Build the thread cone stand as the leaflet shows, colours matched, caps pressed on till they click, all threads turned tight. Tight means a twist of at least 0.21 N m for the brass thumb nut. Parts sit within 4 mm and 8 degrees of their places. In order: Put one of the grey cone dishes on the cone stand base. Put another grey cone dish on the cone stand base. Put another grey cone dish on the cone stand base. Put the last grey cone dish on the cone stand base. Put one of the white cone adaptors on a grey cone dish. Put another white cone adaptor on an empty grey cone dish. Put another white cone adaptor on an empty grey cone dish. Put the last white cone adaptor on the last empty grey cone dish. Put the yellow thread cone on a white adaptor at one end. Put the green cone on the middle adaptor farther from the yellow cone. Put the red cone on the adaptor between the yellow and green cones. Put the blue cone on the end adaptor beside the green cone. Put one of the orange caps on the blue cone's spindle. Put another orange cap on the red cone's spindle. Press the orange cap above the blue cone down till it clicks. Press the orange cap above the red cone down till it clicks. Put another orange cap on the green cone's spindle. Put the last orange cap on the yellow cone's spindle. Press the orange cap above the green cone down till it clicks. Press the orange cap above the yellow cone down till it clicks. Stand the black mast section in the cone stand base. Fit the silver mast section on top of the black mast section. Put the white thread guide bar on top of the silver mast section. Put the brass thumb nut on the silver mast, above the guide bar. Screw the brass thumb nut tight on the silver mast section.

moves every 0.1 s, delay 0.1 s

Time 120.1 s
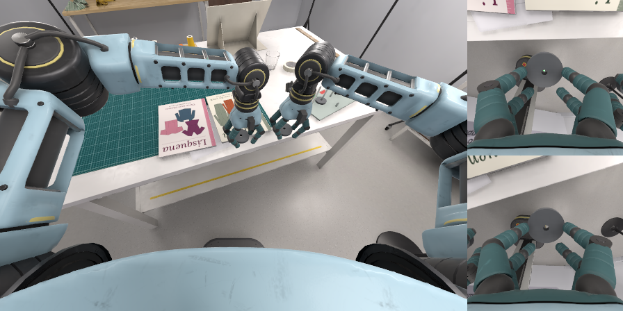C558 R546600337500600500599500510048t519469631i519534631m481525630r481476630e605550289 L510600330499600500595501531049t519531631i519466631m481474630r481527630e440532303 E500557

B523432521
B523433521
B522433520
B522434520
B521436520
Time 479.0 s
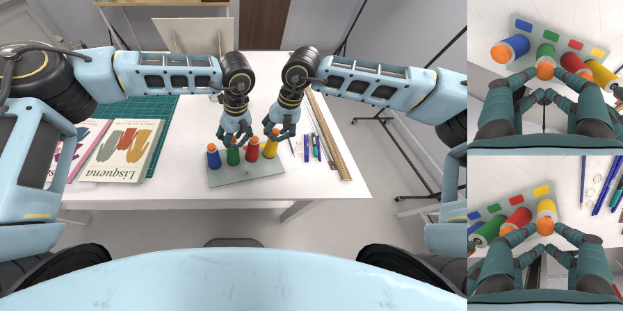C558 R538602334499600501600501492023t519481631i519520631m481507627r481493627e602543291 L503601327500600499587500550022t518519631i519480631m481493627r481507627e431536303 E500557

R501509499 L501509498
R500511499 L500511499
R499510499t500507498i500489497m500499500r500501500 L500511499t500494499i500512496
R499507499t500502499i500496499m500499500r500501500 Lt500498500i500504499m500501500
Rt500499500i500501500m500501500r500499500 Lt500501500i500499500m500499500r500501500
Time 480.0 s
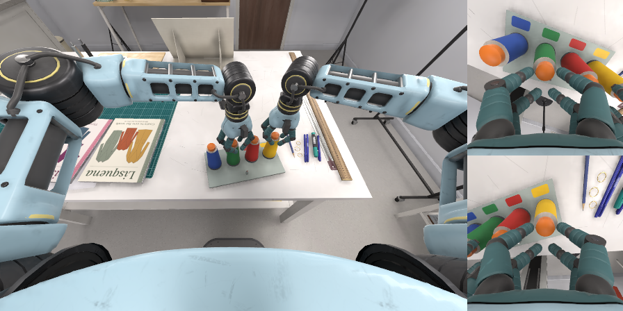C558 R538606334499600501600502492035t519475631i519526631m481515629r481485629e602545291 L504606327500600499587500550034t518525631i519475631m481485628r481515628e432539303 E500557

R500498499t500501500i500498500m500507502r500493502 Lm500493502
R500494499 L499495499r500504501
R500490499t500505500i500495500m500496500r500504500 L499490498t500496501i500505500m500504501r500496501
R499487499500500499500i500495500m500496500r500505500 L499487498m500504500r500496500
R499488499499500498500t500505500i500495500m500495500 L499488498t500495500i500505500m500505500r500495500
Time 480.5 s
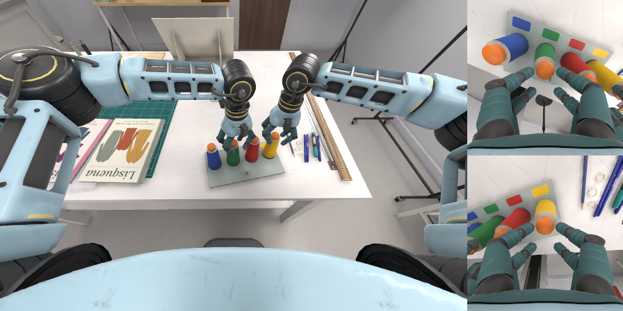C558 R539604334498600501600502492029t519478631i519523631m481521631r481479631e602544291 L504604327500600499587500550030t518523631i519477631m481479631r481521631e432538303 E500557

R499491499t500505500i500495500m500496500r500504500 Lt500494500i500505500m500505500r500495500
Rt500505500i500495500m500496500r500504500 L499496499t500494500i500505500m500505500r500495500
Rt500505500i500495500m500496500r500505500 Lt500495500i500505500m500505500r500495500
Rt500505500i500495500m500496500r500504500 Lt500494500i500505500m500505500r500495500
Rt500505500i500495500m500496500r500504500 Lt500494500i500505500m500505500r500495500
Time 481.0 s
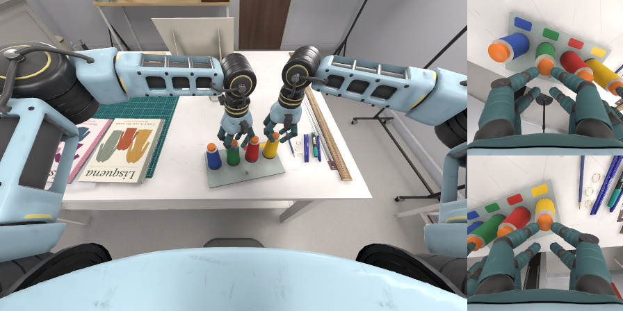C558 R539601334500600500600500492014t519485631i519516631m481515631r481485631e602543291 L504602327500600499587500550015t518515631i519484631m481486631r481515631e432537303 E500557

Rt500505500i500495500m500496500r500504500 Lt500494500i500505500m500505500r500495500
Rt500505500i500495500m500501500r500504500 Lt500494500i500505500m500505500r500495500
Rt500505500i500495500r500504500 Lt500494500i500505500m500505500r500495500
Rt500505500i500495500r500504500 Li500505500m500505500r500495500
Rt500504500i500495500m500501500r500505500 Li500505500m500504500r500496500
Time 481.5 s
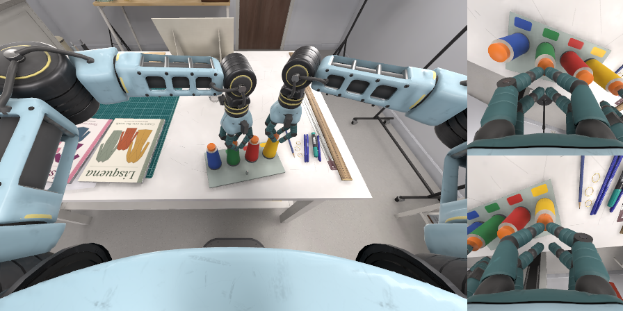C558 R539601334500600500600500492000t519493631i519509631m481514631r481491631e602543291 L504602327500600499587500550000t518506632i519491631m481492631r481508631e432537303 E500557

Rr500505500 Lt500496498i500504498m500504498r500496498
Rt500504498i500494497m500494498r500504498 Li500506498m500506498r500494498
Rt500505498i500493497m500493498r500504498
Lt500496498i500506497m500506497
R499501499 L499501499m500506497r500494497
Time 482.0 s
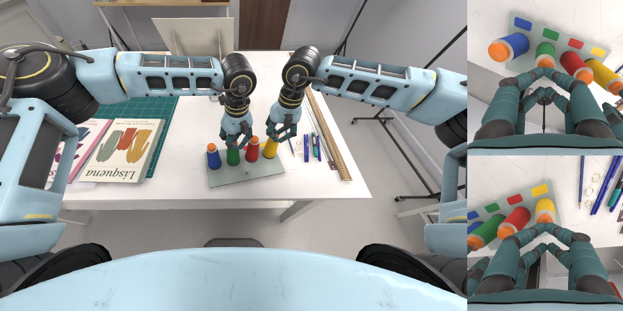C558 R539601334500600500600500492000t519495631i519507632m481510630r481496630e602543291 L504602327500600499587500550000t518505631i519492632m481494632r481506632e432537303 E500557

R499504499 L499504499
R500507499 L499507499i500506498
R500508499t500503498i500494497 L499508499t500497499i500505498r500495498
R500510499t500512494i500482491m500486494r500513493 L499510499t500493498i500509496m500509496r500491496
R500512499t500520488i500470481m500474485r500525484 L499512499500500500500
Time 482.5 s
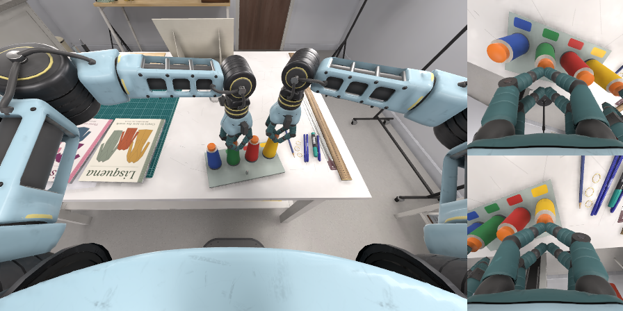C558 R539602335500600501600500492000t519495631i519507631m481510630r481496630e602543292 L504603327500600500587500550000t518504631i519492631m481494631r481506631e432537304 E500557

R500513500t500523486i500466476m500470480r500529478 L499514500
R500514500 L499514499t500494498
Rr500528479
R500514500 L499515500
R500515500
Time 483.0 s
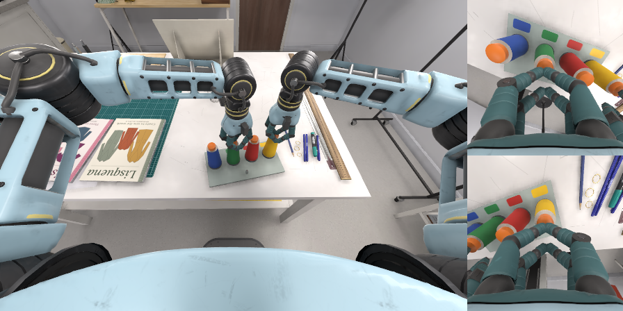C558 R539603336500600502600500492000t519496630i519506630m481508629r481498629e602544294 L504603329500600503587499550000t519503630i519491631m481494631r481506631e432538305 E500557

hold
hold
R500497500 L498498500
R502481498497497500500t500521487i500467477m500471481r500527480 L497484501496503499500t500495498r500492496
R511474487497481501500t500512492i500478486m500480488r500517488 L490476504497515499500t500501500i500504499m500502498r500498498
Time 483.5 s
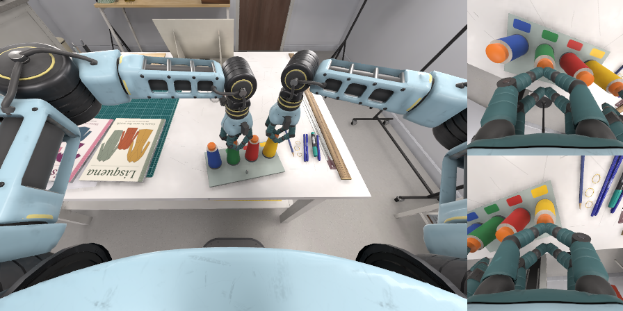C558 R539602335500600501600500492000t519496630i519506630m481508629r481498629e602544293 L504602328500600502587500549000t519503631i519491631m481494631r481506631e432537304 E500557

R520472473499463501500t500494499i500500497m500500498r500496498 L483472505499529499500t500512501i500493500m500491500r500509500
R528480458499447501500t500483501i500516501m500514502r500480502 L476479504500543499500t500518500i500485500m500483500r500517500
R532487454499439501500t500482501i500519501m500516502r500480502 L472487508500551499500t500517500i500485500m500483500r500516500
R534492454499436500500t500486502i500516502 L469493512499556499500
R535494456499435500500e533503457 L467496514499558499500t500505500i500495500
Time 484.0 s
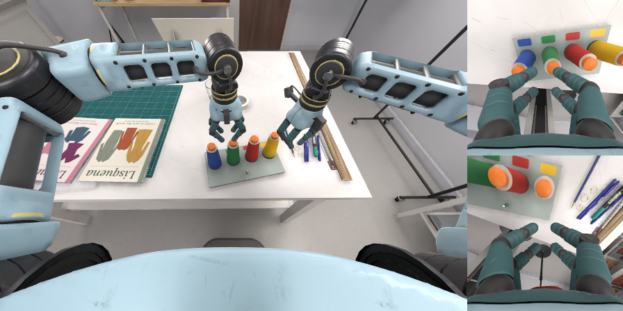C558 R548594322499600500586501550023t519480631i519519631m481519630r481482630e611542283 L496594330501600500600499501026t519521631i519479631m481479631r481520631e425536302 E500557

R535495455499435500500 L467496514499558499500m500498500
R534494455498437500500r500498500 L467495512500558499500r500501500
R529495460498445499500 L468494511501558499500
R522496469499457499500 L468494512501558499500
R513498481499473499500 L468495513501558500500
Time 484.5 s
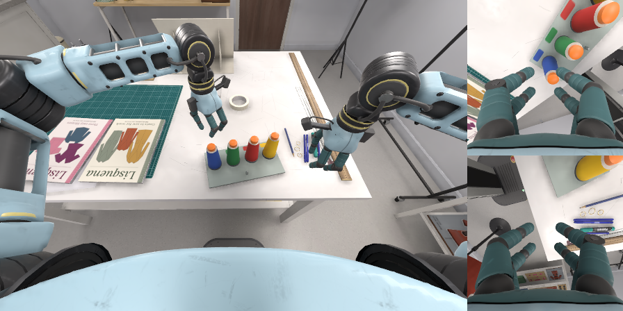C558 R563592304499600499510502599031t519476631i519524631m481523631r481476631e625546261 L481592337502600497560497420032t519524631i519476631m481476631r481523631e414540299 E500557

L469496513500555500500
L473497510500547500500e489500494
L480497507500536500500
L488498503501522500500
hold
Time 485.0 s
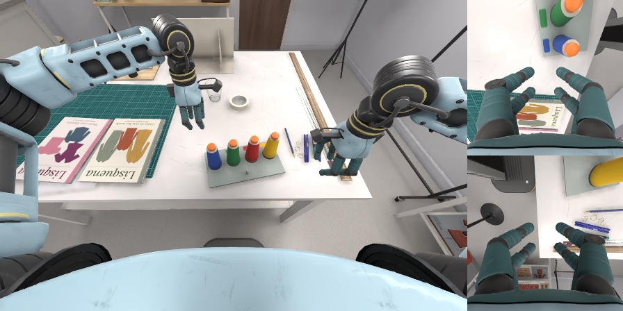C558 R565591301500600498499503600031t519476631i519524631m481523631r481476631e626546258 L471590341501600497501497400032t519524631i519476631m481476631r481524631e410540296 E500557

L498499499
hold
L499499499500500500500
L499500499
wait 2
B499503499
B498506498
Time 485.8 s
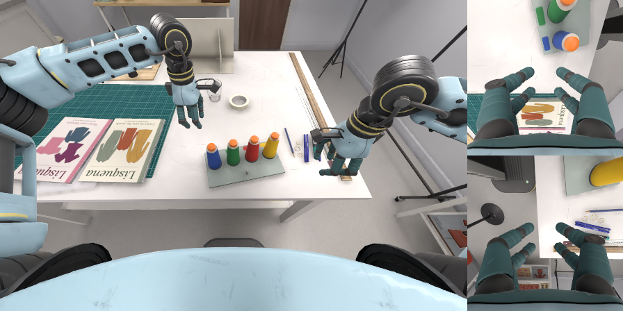C558 R565591302500600497499503600031t519476631i519524631m481523631r481476631e626546258 L471590341500600497498497400032t519524631i519476631m481476631r481524631e410540296 E500557

B497510497
B496513497
R498499498 B494516496
B493519495
B493523494
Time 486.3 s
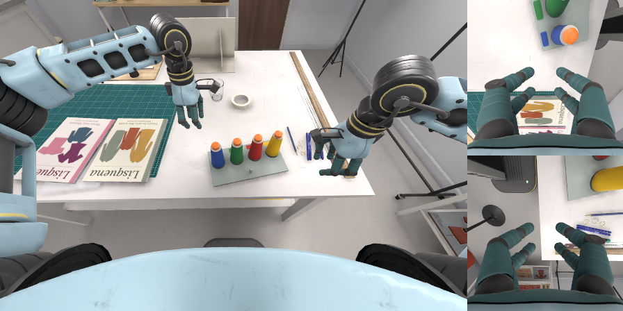C558 R565591301500600497499503600031t519476631i519524631m481523631r481476631e626546258 L471590341500600497498497400032t519524631i519476631m481476631r481524631e409540296 E500557

B492526493
B490529492
B489532491
B489535490
B488538490
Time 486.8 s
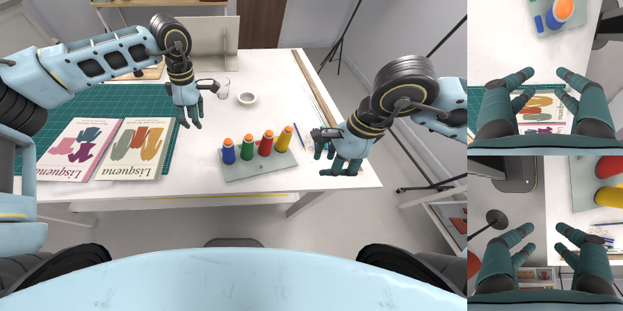C558 R565591301500600497499503600031t519476631i519524631m481523631r481476631e624546257 L471590341500600497498497400032t519524631i519476631m481476631r481524631e408540296 E500557

B487541489
B486544488
B485547488
B484549487
B484551486
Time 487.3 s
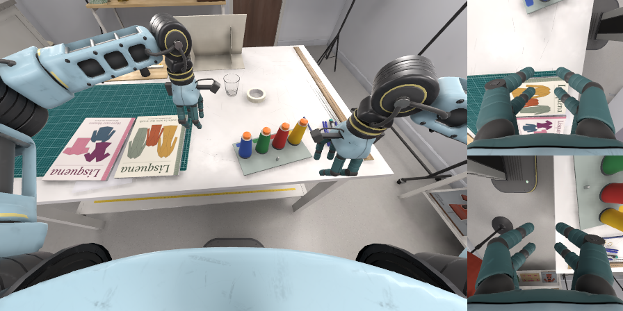C558 R565591301500600497499503600031t519476631i519524631m481523631r481476631e623546257 L471590341500600497498497400032t519524631i519476631m481476631r481524631e407540295 E500557

B483554485
B482556485
B481558485
B481560484
L499499499 B480563483
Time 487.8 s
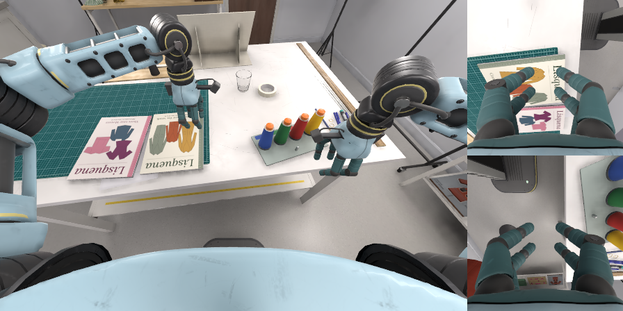C558 R565591301500600497499503600031t519476631i519524631m481523631r481476631e626546258 L471590341500600497498497400032t519524631i519476631m481476631r481524631e409540296 E500557

B480564483
B479566482
B479567482
B478569481
B478570481
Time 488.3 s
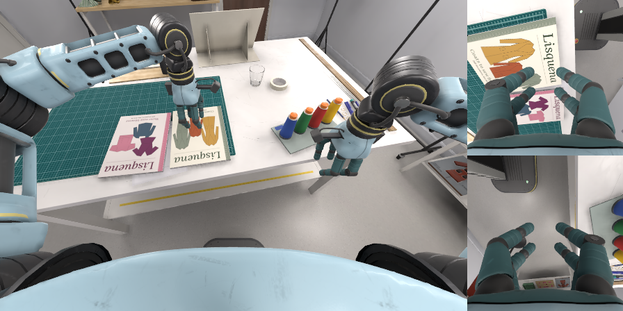C558 R565591301500600497499503600031t519476631i519524631m481523631r481476631e626546258 L471590341500600497498497400032t519524631i519476631m481476631r481524631e410540296 E500557

B478571481
B478572481
B477573481
B477574480
B477574480
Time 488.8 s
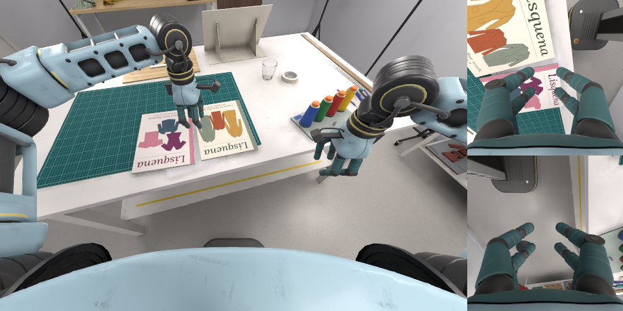C558 R565591301500600497499503600031t519476631i519524631m481523631r481476631e626546258 L471590341500600497498497400032t519524631i519476631m481476631r481524631e410540296 E500557

B477574480
B476574480
B476575480
B476575480
B477575480
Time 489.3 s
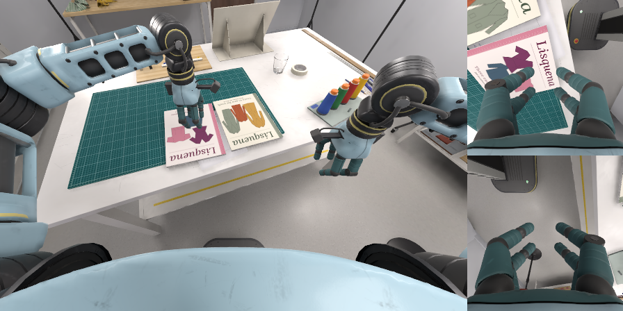C558 R565591301500600497499503600031t519476631i519524631m481523631r481476631e626546258 L471590341500600497498497400032t519524631i519476631m481476631r481524631e410540296 E500557

B477574480
B477573480
B477573480
B478572481
B478571481
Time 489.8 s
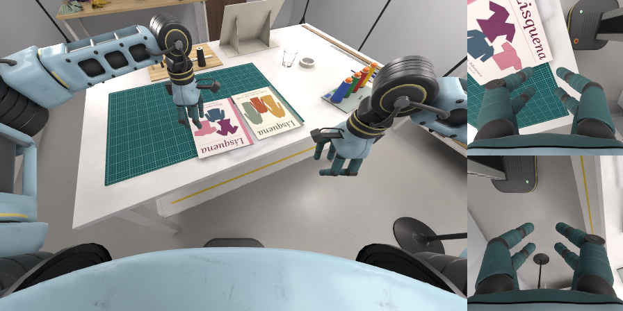C558 R565591301500600497499503600031t519476631i519524631m481523631r481476631e622546256 L471590341500600497498497400032t519524631i519476631m481476631r481524631e406540296 E500557

B478570481
B478569481
B479567482
B479565483
B480564483
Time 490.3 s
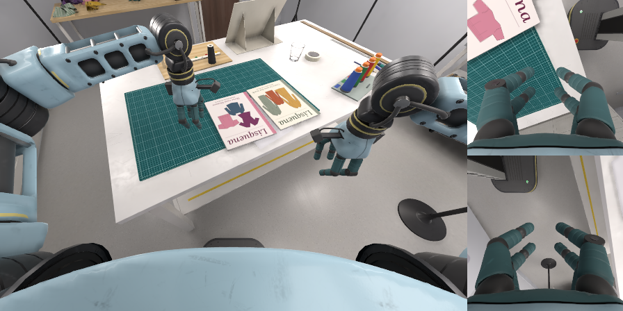C558 R565591302500600498499502600031t519476631i519524631m481523631r481476631e626546258 L471590341500600497498497400032t519524631i519476631m481476631r481524631e410540296 E500557

B480562483
B481560484
B481558485
B482556485
B483554485
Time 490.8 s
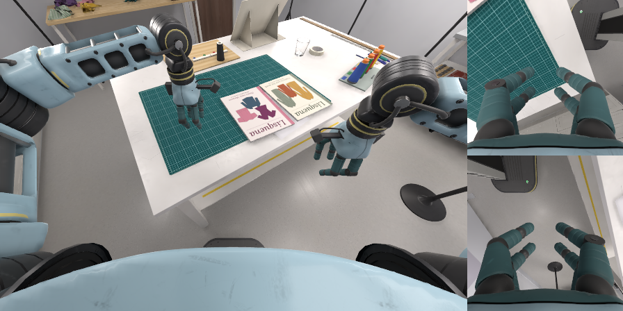C558 R565591302500600498499502600031t519476631i519524631m481523631r481476631e626546258 L471590341500600497498497400032t519524631i519476631m481476631r481524631e410540296 E500557

B484552486
B484549487
B485546488
B486543488
B487541489
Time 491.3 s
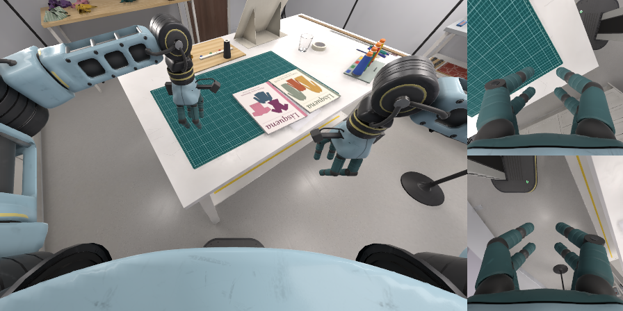C558 R565591301500600497499503600031t519476631i519524631m481523631r481476631e627546258 L471590341500600497498497400032t519524631i519476631m481476631r481524631e410540296 E500557

B488538490
B489535490
B490532491
B491529492
B491526493
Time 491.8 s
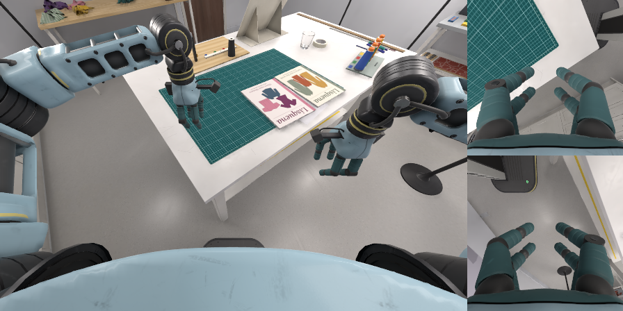C558 R565591301500600497499503600031t519476631i519524631m481523631r481476631e626546258 L471590341500600497498497400032t519524631i519476631m481476631r481524631e410540296 E500557

B492522494
B494519495
B495516496
B496513496
B497510497
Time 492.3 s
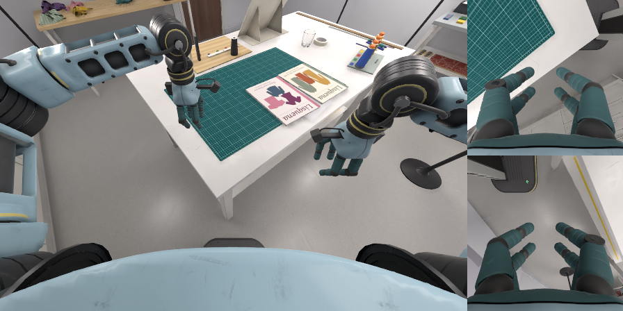C558 R565591302500600498499502600031t519476631i519524631m481523631r481476631e626546259 L471590341500600497498497400032t519524631i519476631m481476631r481524631e410540296 E500557

B498506498
hold
B500502500
B501504499
B501507497
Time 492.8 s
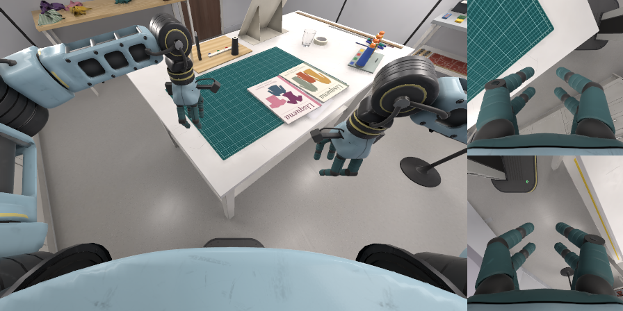C558 R565591301500600498499502600031t519476631i519524631m481523631r481476631e625546258 L471590341500600497498497400032t519524631i519476631m481476631r481524631e409540296 E500557

B502511496
B503515495
R498499499500500500500 B504518494
B504521493
B505525492
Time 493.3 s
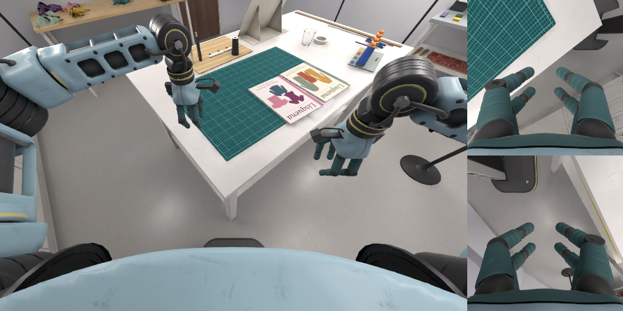C558 R565591301500600498499502600031t519476631i519524631m481523631r481476631e626546259 L471590341500600497498497400032t519524631i519476631m481476631r481524631e409540296 E500557

B505528490
B506531489
B507534488
B508537487
B508540486
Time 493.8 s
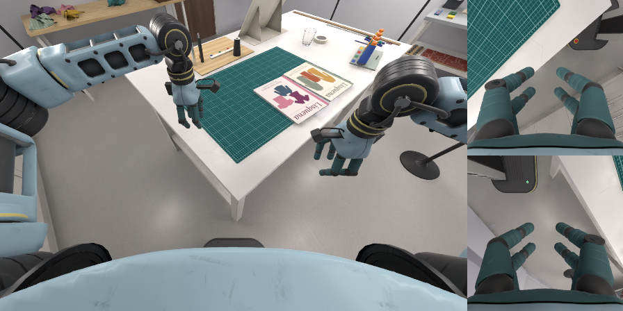C558 R565591302500600497499503600031t519476631i519524631m481523631r481476631e624546258 L471590341500600497498497400032t519524631i519476631m481476631r481524631e408540297 E500557

B509543485
B509545484
B510548483
B511551482
B511554481
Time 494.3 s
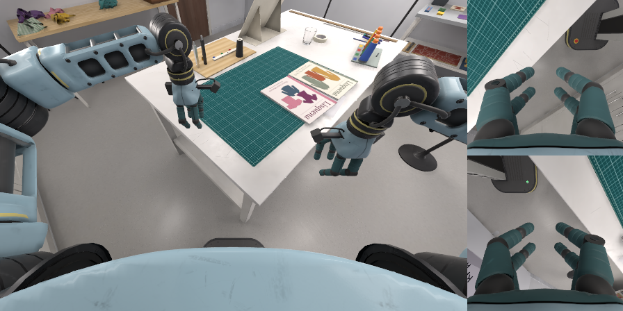C558 R565591302500600497499503600031t519476631i519524631m481523631r481476631e623546258 L471590341500600497498497400032t519524631i519476631m481476631r481524631e407540298 E500557

B512556481
B512558480
B513560479
B513563478
B514565477
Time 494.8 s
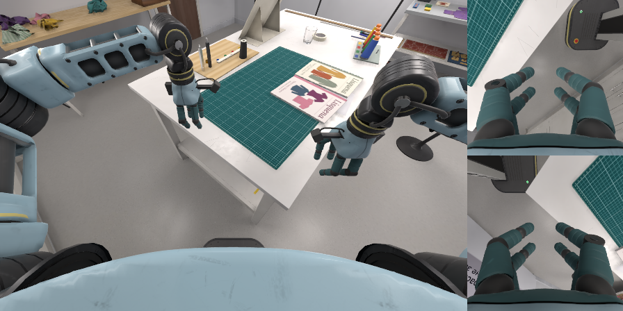C558 R565591302500600497499503600031t519476631i519524631m481523631r481476631e626546258 L471590341500600497498497400032t519524631i519476631m481476631r481524631e410540296 E500557

B514566476
R498499499 B515568476
B515569476
B515571475
B515572475
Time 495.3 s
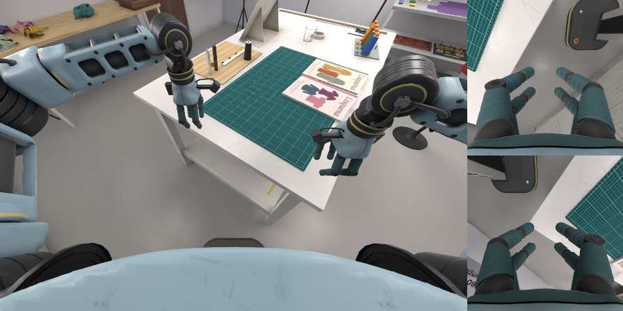C558 R565591302500600497499503600031t519476631i519524631m481523631r481476631e626546258 L471590341500600497498497400032t519524631i519476631m481476631r481524631e410540296 E500557

B516573474
B516574474
B516575474
B516576474
B517576473
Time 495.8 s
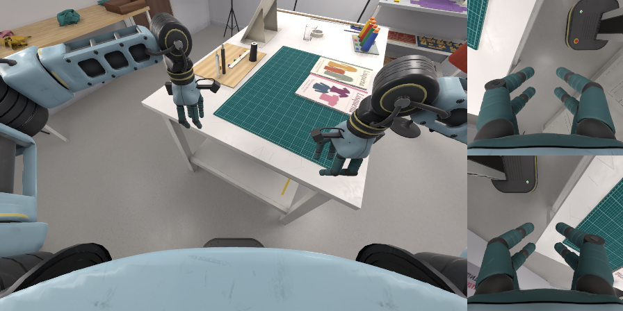C558 R565591302500600497499503600031t519476631i519524631m481523631r481476631e626546258 L471590341500600497498497400032t519524631i519476631m481476631r481524631e410540296 E500557

B517576473
B517576473
B516577473
B516577473
B517576473
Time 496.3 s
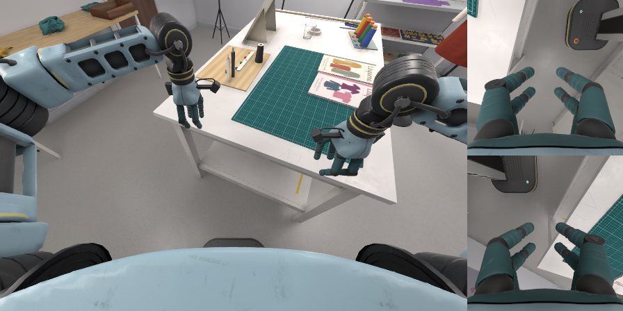C558 R565591302500600497499503600031t519476631i519524631m481523631r481476631e626546258 L471590341500600497498497400032t519524631i519476631m481476631r481524631e410540296 E500557

B517575474
B516575474
B516575474
B516574474
B516572474
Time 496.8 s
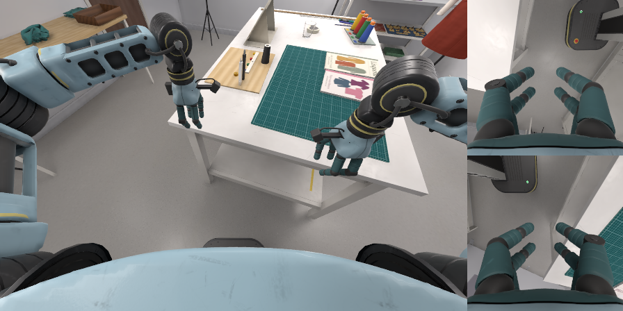C558 R565591301500600497499503600031t519476631i519524631m481523631r481476631e626546258 L471590341500600497498497400032t519524631i519476631m481476631r481524631e410540296 E500557

B515571475
B515570476
B515569476
B515567476
B514565477
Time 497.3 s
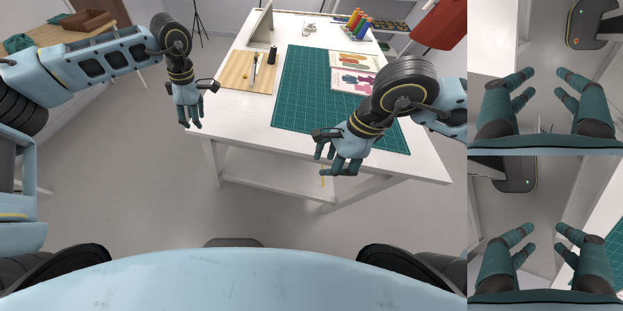C558 R565591302500600497499503600031t519476631i519524631m481523631r481476631e626546258 L471590341500600497498497400032t519524631i519476631m481476631r481524631e410540296 E500557

B513563478
B513561478
B512559479
B512557480
B511555481
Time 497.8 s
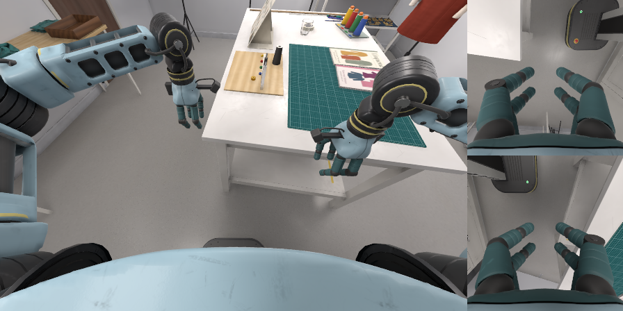C558 R565591301500600497499503600031t519476631i519524631m481523631r481476631e626546258 L471590341500600497498497400032t519524631i519476631m481476631r481524631e410540296 E500557

B511553482
B510550483
B510547483
B509544484
B509541486
